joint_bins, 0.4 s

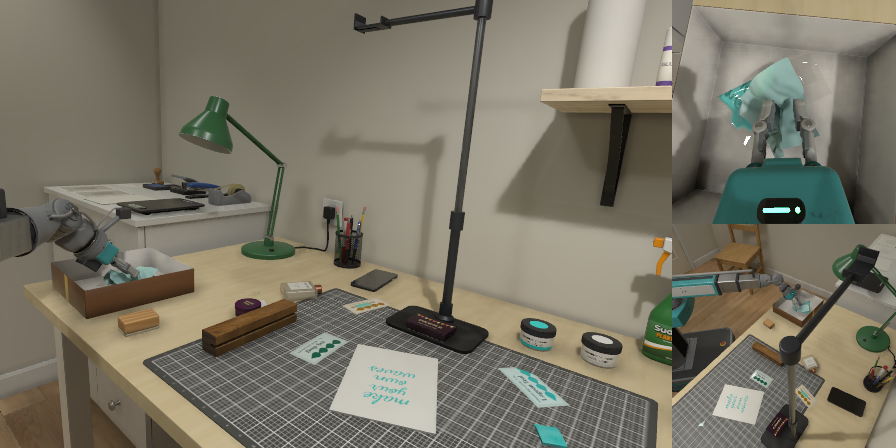R joints 5 92 92 -30 -53 -137, 824 -143 43, 57 -44 -69, -61 -79 0, 20. Torso joints 418. Camera -85 -504 358, 97 -11 -20, -10 -99 6

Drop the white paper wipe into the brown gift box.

128 128 128 128 128 128 146 128
